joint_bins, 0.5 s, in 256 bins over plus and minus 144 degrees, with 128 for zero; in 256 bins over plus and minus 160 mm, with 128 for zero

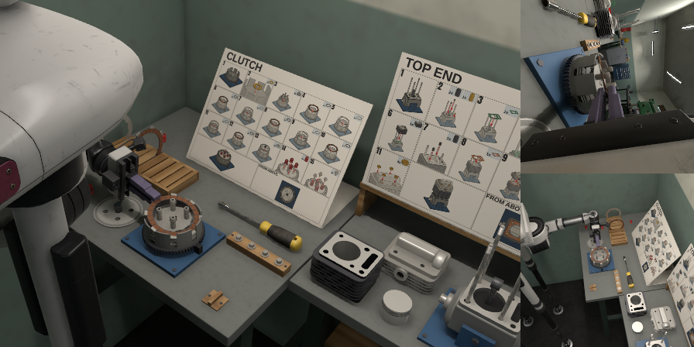R joints -97 56 96 106 -136 -92 -4, 559 50 887, -19 -97 -17, -3 -17 99, 7. Torso joints 647. Base. Camera -182 -522 1643, 74 33 -59, 45 -89 6

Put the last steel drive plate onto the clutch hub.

129 130 126 126 125 126 128 19 128 128 128 128
